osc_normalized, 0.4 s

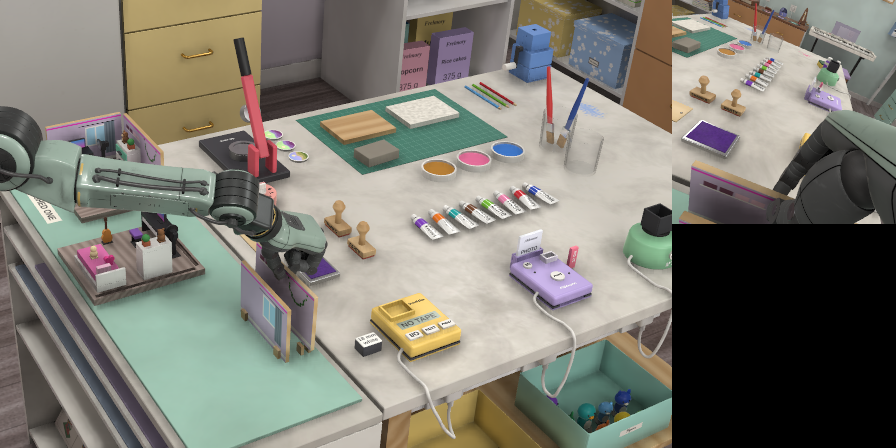R 721 -54 899, -1 26 -97, 99 14 3, 0, tips 20 45 148, 22 68 150, 8 52 78, -13 50 69. Camera 251 -1519 1951, 30 79 -53, 95 -32 5

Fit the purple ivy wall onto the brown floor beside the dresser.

[-0.005, 0.003, 0.107, 0.000, 0.000, 0.000, 1.00, 0.000, 0.000, 0.000, 0.000, 0.000, 0.000, 0.000, 0.007, -0.008, -0.006, 0.005, -0.009]
